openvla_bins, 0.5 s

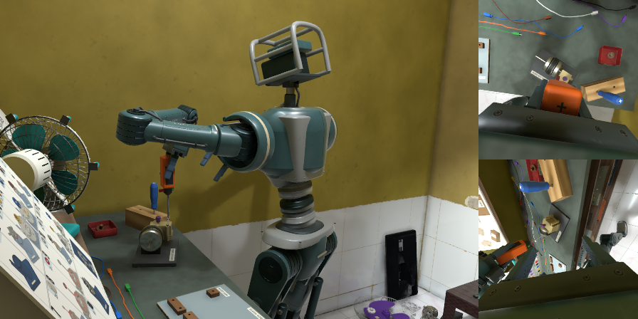R -113 44 1619, -52 77 -37, 47 61 64, 90. L -249 47 1402, -34 94 3, -43 -19 88, 42. Base. Camera 1440, 3 -98 -19

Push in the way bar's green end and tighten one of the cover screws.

128 128 128 128 128 128 210 128 133 127 127 127 128 74 128 128 128
